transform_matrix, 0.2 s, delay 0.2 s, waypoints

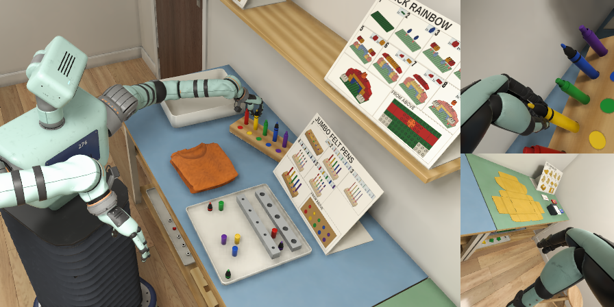R 478 -143 1187, 0 0 -100, 100 0 0, 81, tips 13 -10 103, 18 89 104, 3 90 105. L 247 776 902, 2 17 -98, -55 -82 -15, 6, tips 9 -31 105, 19 -54 108, 3 -46 106. Base. Camera 1005 -553 2064, -41 62 -67, 81 58 5
right matrix: 0.001 1.000 0.001 0.478 1.000 -0.001 0.001 -0.143 0.001 0.001 -1.000 1.187; gripper: 0.081; thumb: 0.013 -0.010 0.103; index: 0.018 0.089 0.104; middle: 0.003 0.090 0.105
left matrix: 0.833 -0.552 0.020 0.247 -0.547 -0.819 0.173 0.776 -0.079 -0.155 -0.985 0.902; gripper: 0.006; thumb: 0.009 -0.031 0.105; index: 0.019 -0.054 0.108; middle: 0.003 -0.046 0.106
base: 0.000 0.000 0.000

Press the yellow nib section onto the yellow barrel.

right matrix: 0.000 1.000 -0.002 0.478 1.000 0.000 -0.001 -0.144 -0.001 -0.002 -1.000 1.187
left matrix: 0.833 -0.552 0.021 0.246 -0.548 -0.821 0.158 0.775 -0.070 -0.144 -0.987 0.909; gripper: 0.000; thumb: 0.015 -0.041 0.103; index: 0.018 -0.048 0.107; middle: 0.003 -0.045 0.105
